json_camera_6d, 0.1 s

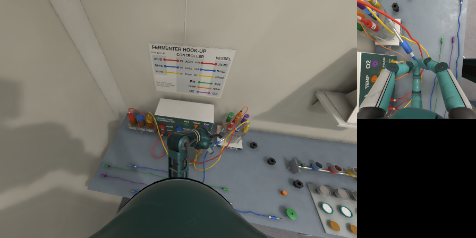R 151 138 666, 50 48 72, -52 83 -20, 0, tips 0 -5 150, 10 6 152, -6 3 152. Base. Camera 875, 0 -61 -79
{"arm": {"position": [0.151, 0.138, 0.666], "rotation": [0.695, 0.273, -0.665, -0.519, 0.831, -0.201], "gripper": 0.000, "thumb": [0.000, -0.005, 0.150], "index": [0.010, 0.006, 0.152], "middle": [-0.006, 0.003, 0.152]}, "base": [0.000, 0.000, 0.000]}

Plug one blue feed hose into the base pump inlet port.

{"arm": {"position": [0.114, 0.136, 0.687], "rotation": [0.746, 0.149, -0.650, -0.391, 0.887, -0.245], "gripper": 0.020, "thumb": [0.000, 0.011, 0.139], "index": [-0.018, -0.010, 0.132], "middle": [0.020, -0.012, 0.131]}, "base": [0.000, 0.000, 0.000]}
